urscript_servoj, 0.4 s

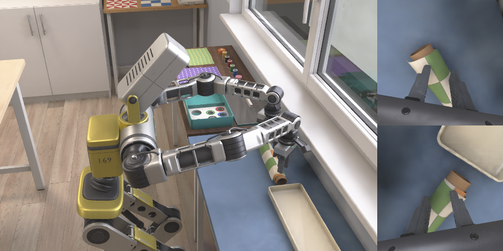R joints 102 2 -116 41 -63 84 -100, 589 -65 57, 0 0 -100, -71 -70 0, 32. L joints 96 13 -95 48 97 -90 79, 593 125 58, 1 0 -100, 71 -70 1, 31. Torso joints 240. Base. Camera 77 -1221 1045, 11 83 -55, 99 -13 -1
servoj([1.7872, 0.0319, -2.0209, 0.7182, -1.0977, 1.4587, -1.7438]) # right
rq_move(181) # right
servoj([1.6675, 0.2302, -1.6606, 0.8311, 1.6847, -1.5793, 1.3864]) # left
rq_move(182) # left
set_torso([0.240])
set_base([0.000, 0.000, 0.0000])

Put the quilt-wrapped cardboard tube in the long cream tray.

servoj([1.8300, 0.0064, -2.0217, 0.7721, -1.0833, 1.4216, -1.4198]) # right
rq_move(67) # right
servoj([1.7596, 0.4379, -1.6653, 1.1248, 1.7281, -1.6236, 1.4725]) # left
set_base([0.000, 0.000, 0.0003])
